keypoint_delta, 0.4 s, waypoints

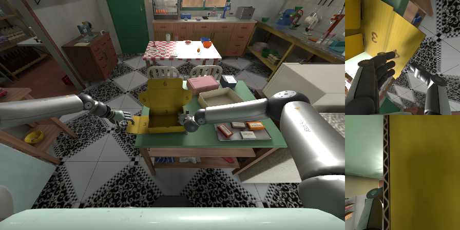R 83 618 528, -5 62 78, -100 -2 -5, 4, tips 0 -9 143, 23 13 144, 0 12 147, -23 13 147. L -305 632 484, 33 89 30, -83 43 -36, 33, tips 0 26 145, 23 -24 147, 0 -24 147, -23 -24 146. Base. Head 0 49. Camera 661, 0 75 66, 100 0 0

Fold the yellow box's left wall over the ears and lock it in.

R500506501494500500503500500t500519490i500498499m500486494r500485494 L513503502536489502518491484t500496500i500505500m500507500r500505500 B500500500 E500500
